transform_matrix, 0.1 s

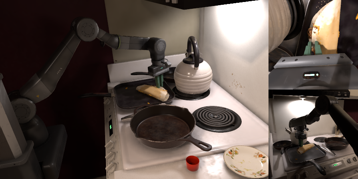R 265 -659 47, 0 -1 -100, -46 89 -1, 12. Camera -803 -416 557, 90 -8 -43, -14 -98 -10
matrix: -0.887 -0.461 0.005 0.265 -0.461 0.887 -0.013 -0.659 0.002 -0.014 -1.000 0.047; gripper: 0.012

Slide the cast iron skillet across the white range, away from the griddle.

matrix: -0.887 -0.459 0.041 0.267 -0.461 0.884 -0.077 -0.662 0.000 -0.087 -0.996 0.049
